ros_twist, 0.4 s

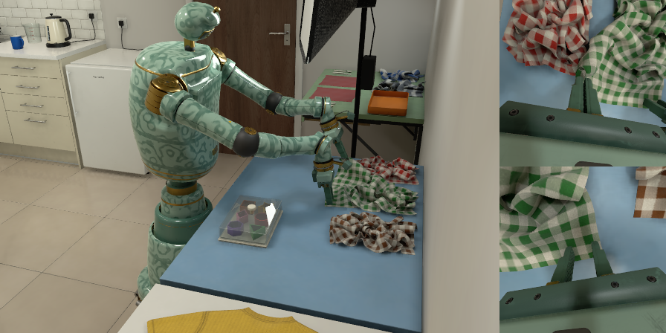R 612 -104 795, 20 0 -98, 1 -100 0, 30. L 640 102 877, 45 -3 -89, -6 -100 0, 2. Base. Camera 737 -1626 1638, -24 87 -43, 97 25 -2

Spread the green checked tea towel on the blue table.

right_twist: {linear: {x: 0.001, y: 0.003, z: 0.000}, angular: {x: -0.01, y: 0.00, z: -0.02}}
right_gripper: {position: 0.020}
left_twist: {linear: {x: 0.000, y: 0.000, z: 0.000}, angular: {x: 0.00, y: 0.00, z: 0.00}}
left_gripper: {position: 0.000}
cmd_vel: {linear: {x: 0.000, y: 0.000}, angular: {z: 0.000}}
